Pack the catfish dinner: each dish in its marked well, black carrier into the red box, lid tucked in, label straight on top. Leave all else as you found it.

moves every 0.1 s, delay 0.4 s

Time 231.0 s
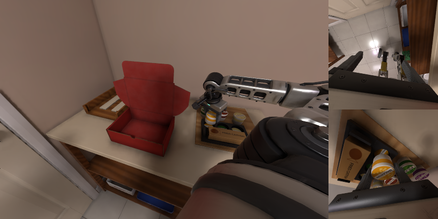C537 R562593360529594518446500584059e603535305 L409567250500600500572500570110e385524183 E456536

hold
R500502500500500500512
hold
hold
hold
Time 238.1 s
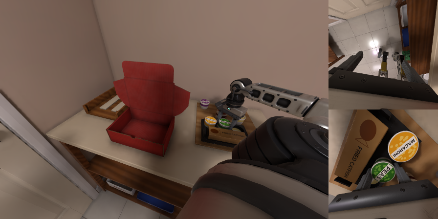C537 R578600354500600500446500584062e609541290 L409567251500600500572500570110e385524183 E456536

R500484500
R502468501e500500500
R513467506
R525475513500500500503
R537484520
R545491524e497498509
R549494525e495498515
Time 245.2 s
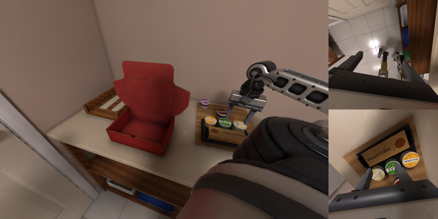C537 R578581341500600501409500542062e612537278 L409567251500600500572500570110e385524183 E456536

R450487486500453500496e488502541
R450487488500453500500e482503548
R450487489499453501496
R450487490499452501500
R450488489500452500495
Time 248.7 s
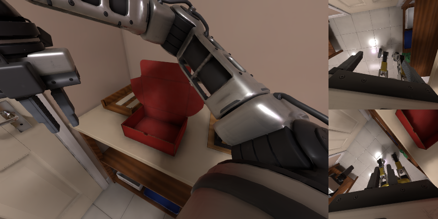C537 R452537289500600500583500556020e512500329 L408567250500600500572500570110e384524186 E456536

B500500559
B500500549
B500500535
L500500501 B500500520
R501500501 B502500507
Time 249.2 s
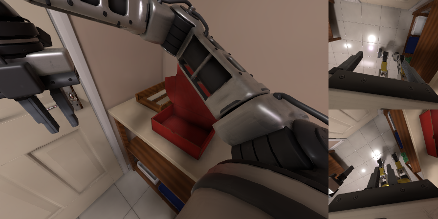C537 R451537288500600500583500556020e511500329 L408567250500600500572500570110e384524185 E456536

L501500502 B512500501
B526500499
B541500500
B552500500
B558500500
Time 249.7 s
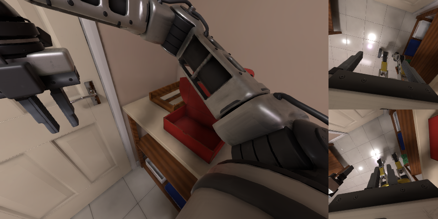C537 R452537289500600500583500556020e509500329 L408567250500600500572500570110e385524183 E456536

R500500501 B559500500
B554500501
B545500501
B533500500
B518500500
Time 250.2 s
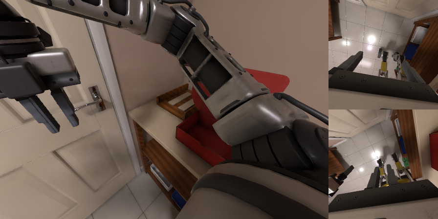C537 R452537289500600500583500556020e511500326 L409567251500600500572500570110e387524181 E456536

B505500499
B498500495
B498500488
B500500482
B501500476
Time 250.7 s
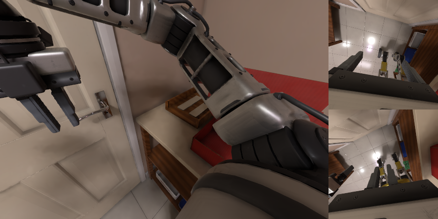C537 R452537289500600500583500556020e510500328 L409567251500600500572500570110e385524183 E456536

B501500470
B500500464
B500500458
L500500501 B500500453
B500500448
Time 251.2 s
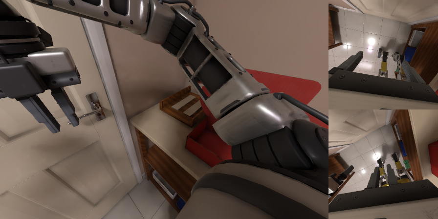C537 R452537289500600500583500556020e508500329 L409567251500600500572500570110e385524182 E456536

R501500501 B500500443
B500500438
B500500434
B500500430
B500500427
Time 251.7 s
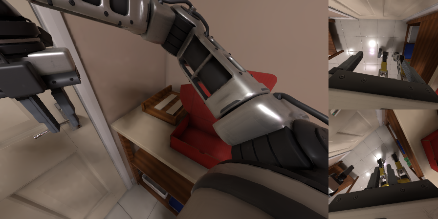C537 R452537289500600500583500556020e507500329 L409567251500600500572500570110e386524181 E456536

B500500424
B500500421
B500500418
B500500417
B500500415
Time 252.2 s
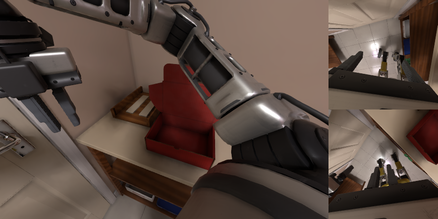C537 R452537289500600500583500556020e506500329 L409567251500600500572500570110e386524180 E456536

B500500414
B500500414
B500500414
B500500414
B500500415
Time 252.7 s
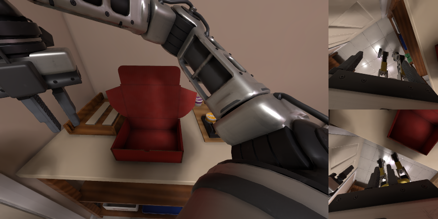C537 R452537289500600500583500556020e506500329 L409567251500600500572500570110e386524179 E456536

B500500417
B500500419
B500500420
B500500423
B500500426
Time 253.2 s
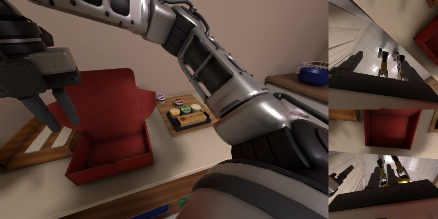C537 R452537289500600500583500556020e506500329 L409567251500600500572500570110e386524180 E456536

B500500430
B500500433
B500500437
B500500442
B500500447
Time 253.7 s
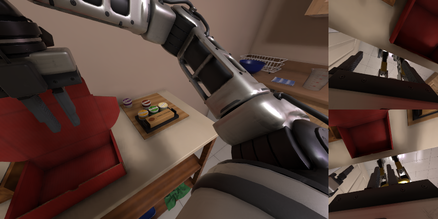C537 R452537289500600500583500556020e507500329 L409567251500600500572500570110e386524180 E456536

B500500452
B500500457
B500500463
R499500499 B500500469
L500500499 B500500475
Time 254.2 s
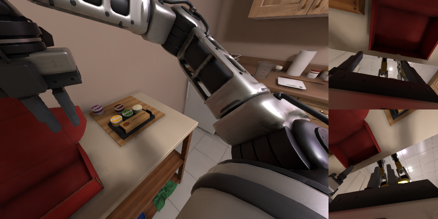C537 R452537289500600500583500556020e507500329 L409567251500600500572500570110e385524181 E456536

B500500480
B500500486
B500500493
hold
hold
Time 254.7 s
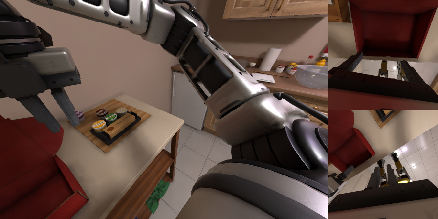C537 R452537289500600500583500556020e508500329 L409567251500600500572500570110e385524182 E456536

E502500
E517501
E544502
E579503
E610504
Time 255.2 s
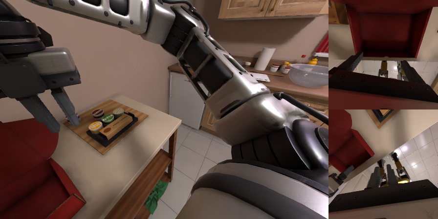C537 R452537289500600500583500556020e509500329 L409567251500600500572500570110e385524183 E456536

E630504
E635505
E626504
E602504
E567502
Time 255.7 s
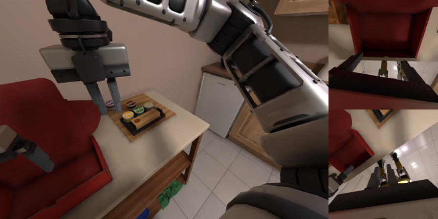C537 R475537302500600500597500525020e543500320 L422567280500600500591500541110e377524225 E476537

hold
hold
hold
hold
hold
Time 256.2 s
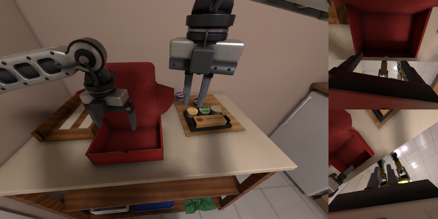C539 R519537304500600500595500469020e586500283 L462567315500600500599500486110e394524292 E508538

hold
R517512513501497500500 L523504503501498500482
R534524526503494500497 L547507505503497500463
R543530532503493500500 L559509507503496500500
R541529531504493499500 L557508506504496500478
R539528531504493499500 L554508506504496500500e550495522
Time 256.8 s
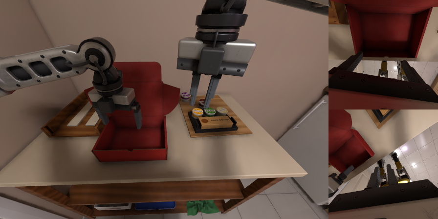C539 R521537304500600501594500467020e587500281 L465567316500600500599500484110e396524295 E510538

R540528531504493499500 L555508506504496499482
R541528531504493499500 L554508508504496499500
R540528531504493499500 L550509509504496499481
R539528531504493500500e513513491 L545509512503496499500
R540528531504493499497e510512493 L542509515503496500495
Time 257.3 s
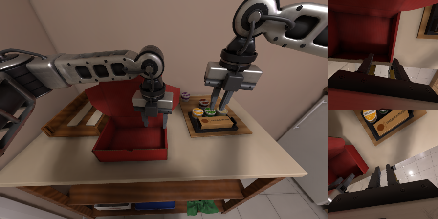C539 R543552320500600507598501479017e600512277 L495571319500600506600501491040e421522310 E510538

R540527531504493499500 L543510521504496500500
R540528531504493499500 L543513529504496499500
R540529531504493499500 L538515538504496499500
R539528530504493499500 L530516545504496499500
R537526529504493500500 L523515547504496499500
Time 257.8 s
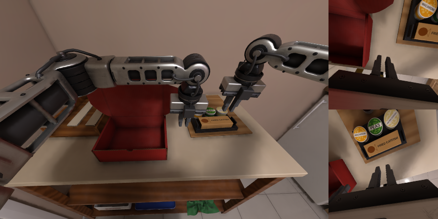C539 R565567337500599513600501492014e608520273 L521576325499599512600501498012e447523314 E510538

R534524528503494500500 L519514546504496500500
R523517520502496499500 L512510533
R509507508502498499500 L504504515
L499500504501500499500
hold
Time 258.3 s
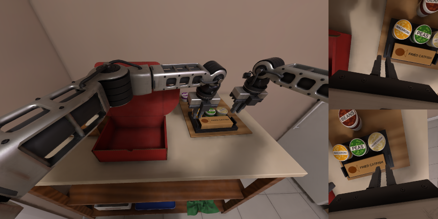C539 R586583353498598519600501505014e609529273 L538584347499598519600500506012e469527311 E510538

hold
hold
R500507502 L500508500
R500515502 L500516501500499500500
R500519502 L500519501
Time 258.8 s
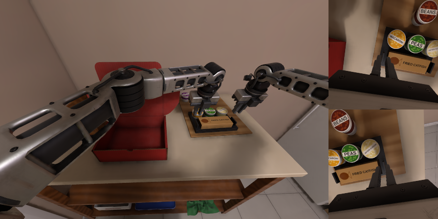C539 R590586357499598521600499508014e607531275 L540586353499598520600500508012e477530308 E510538

R501517501 L500517501
R500517500 L499517500
R500517500 L500517500
R500517500 L500517500
R500516500 L500515500
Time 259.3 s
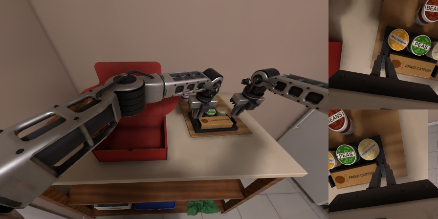C539 R590591357499598521600500508014e606533275 L540592353498598520600500508012e478532307 E510538

R500510500 L500510499
R500503500500500500497 L500503500500500500497
L501500500
R500499500500500501497 L502500500
R500500500 L501500500500500500497
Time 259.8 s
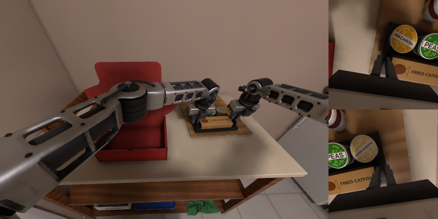C539 R590600357499598521600500508014e606538276 L540600353498598520600500508012e478537307 E510538

R500500500500500500497
R500500500
hold
hold
hold
